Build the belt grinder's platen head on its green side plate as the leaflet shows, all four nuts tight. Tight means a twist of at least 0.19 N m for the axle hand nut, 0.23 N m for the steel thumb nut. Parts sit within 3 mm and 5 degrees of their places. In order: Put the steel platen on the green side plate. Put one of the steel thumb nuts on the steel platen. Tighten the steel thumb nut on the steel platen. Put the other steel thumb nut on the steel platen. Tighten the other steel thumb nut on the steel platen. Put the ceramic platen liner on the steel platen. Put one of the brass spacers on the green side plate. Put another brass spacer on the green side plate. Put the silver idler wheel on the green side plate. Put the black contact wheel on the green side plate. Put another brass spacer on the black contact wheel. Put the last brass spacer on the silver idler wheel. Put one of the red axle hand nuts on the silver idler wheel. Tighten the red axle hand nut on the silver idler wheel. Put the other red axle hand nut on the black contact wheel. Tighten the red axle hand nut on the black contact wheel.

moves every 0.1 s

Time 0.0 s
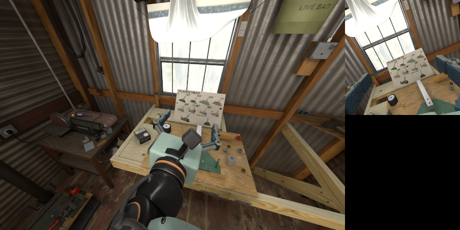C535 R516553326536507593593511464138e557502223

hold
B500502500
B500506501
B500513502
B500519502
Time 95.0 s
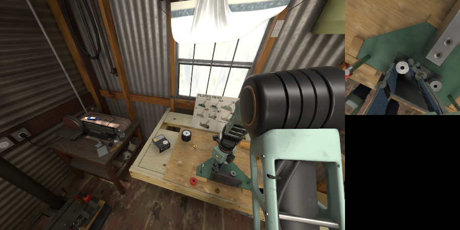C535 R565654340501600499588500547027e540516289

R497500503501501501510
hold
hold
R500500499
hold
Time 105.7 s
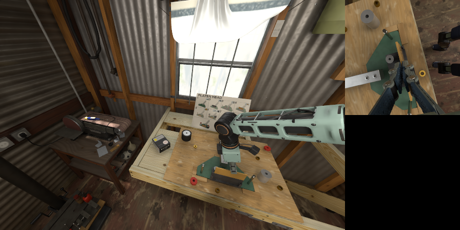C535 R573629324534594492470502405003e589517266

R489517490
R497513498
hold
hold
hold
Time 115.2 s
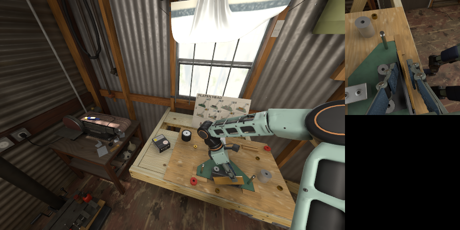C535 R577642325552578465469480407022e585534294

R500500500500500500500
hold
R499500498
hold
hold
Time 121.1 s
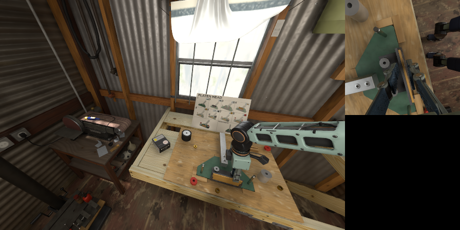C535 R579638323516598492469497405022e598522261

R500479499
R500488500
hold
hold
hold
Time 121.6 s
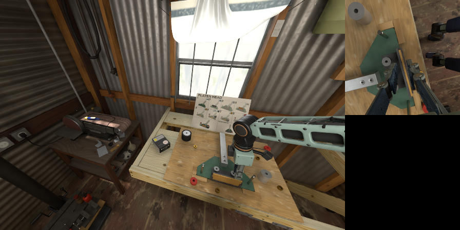C535 R579632323517598492469497405022e596519258

B499500500
B491498500
B477494500
B462490501
B453487501
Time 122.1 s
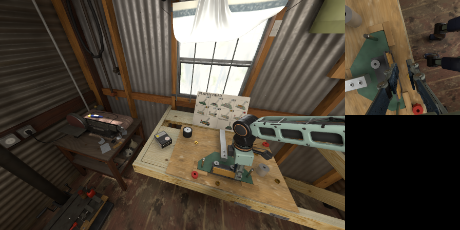C535 R579632323516598491469497405022e597520261

B451487501
B457489500
B470493500
B486496500
hold
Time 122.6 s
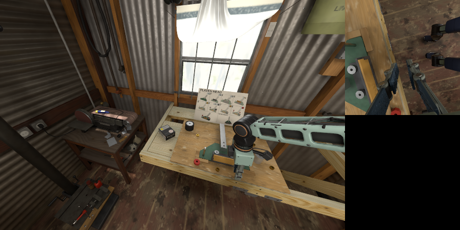C535 R579632323517598492469497405022e596519258

hold
hold
hold
hold
hold
R498498502500497497532
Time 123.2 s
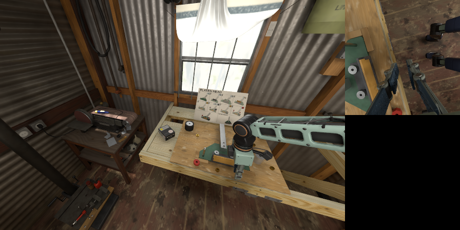C535 R579632323517598491469497405022e596520258

R496495505500493494500
R494493508500490492500
R493493509500488490500
R493495510500486488500
R492497510500486488500
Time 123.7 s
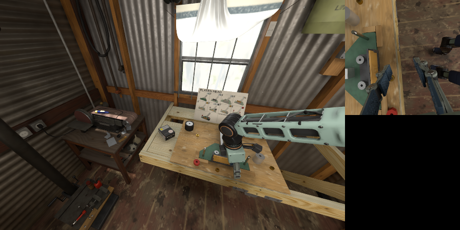C535 R576629327534594496488500401054e589517264

R492499510501486488500
R492502510501486488500
R492505511502486489500e489504520
R492509511502486489500
R492513511502486488500
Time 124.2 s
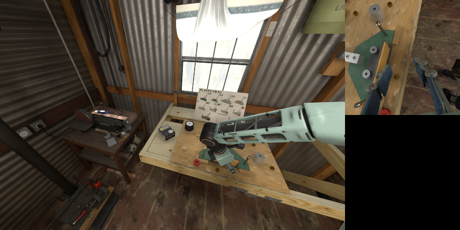C535 R572631333553584510515502401054e581517275

R492516511503486488500
R492520511503487489500
R493524511504486489500
R493527511504486489500
R492527510504487490500e489529537
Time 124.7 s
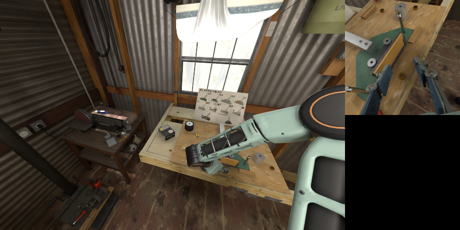C535 R568643339565570530541501409054e574527294

R493521508503490493500
R496515505502493495500
R498507502501496497500
hold
R500500500
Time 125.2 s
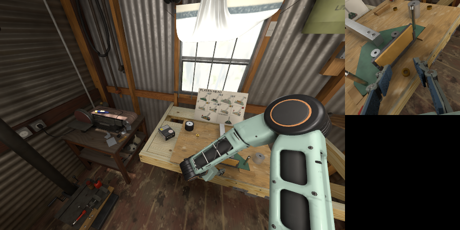C535 R565650342567563540552500414054e570535303

hold
R500501500500500500481
R502506501
R505512503
R506517503500500501500
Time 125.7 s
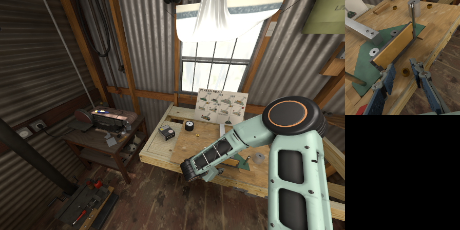C535 R567653342567563540552500414035e571537305

R505518503500499501500
R504517502
R502513501
R501507500
Re504503501
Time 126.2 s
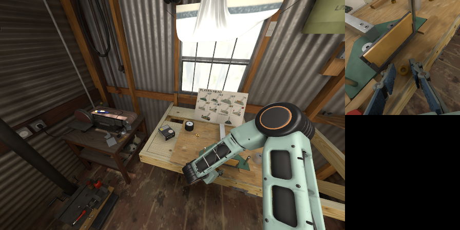C535 R568660343566563541552500415035e572543309

hold
hold
hold
R500501500500500500490
R500501500500500500490
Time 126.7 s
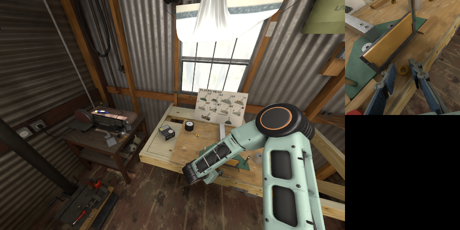C535 R568660343566563541552500415029e572544309

R500501500500500501490
R500501500500500501490
R500501500500500500490
R499501500500500500490
hold
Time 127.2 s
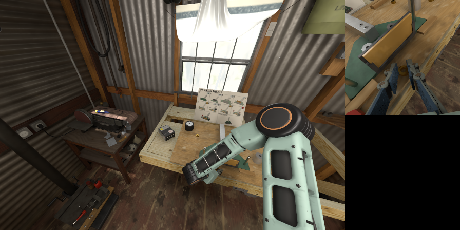C535 R568661343566563541552501415021e572544309

hold
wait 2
R499488501
R498474502499499500500
R495460505499496500500
R491452510500492500500e500459463
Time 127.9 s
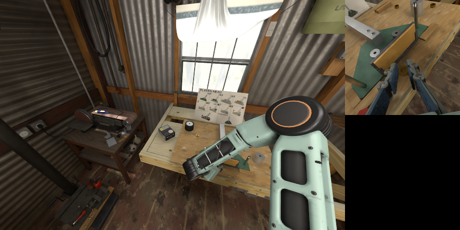C535 R567650344565563542555500416021e572534301

R488450516500488500500e500459458
R485454521500484500500e497463458
R482467524501482499500e497475468
R480480527501481499500e500487480
R481497527500481500500e506499496
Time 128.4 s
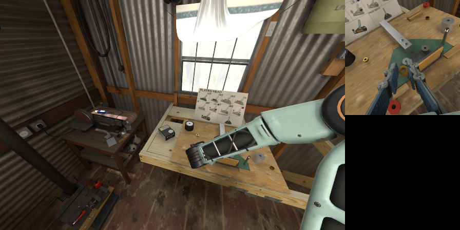C535 R559629356550563559577500436021e571517283

R483508525500482500500e510507506
R486512520501485500500
R490511514501489500500
R494507507
hold
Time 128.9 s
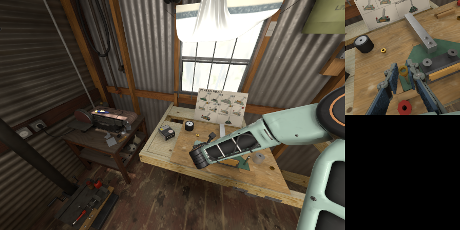C535 R552634366535563570589500455021e575522287

hold
hold
R501504501499500501500
R501508502
R501508502
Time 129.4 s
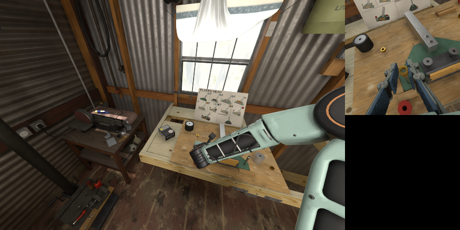C535 R552636366534564569589501455021e576523288

R500507500
R500507500
R500507500
R500504500
hold
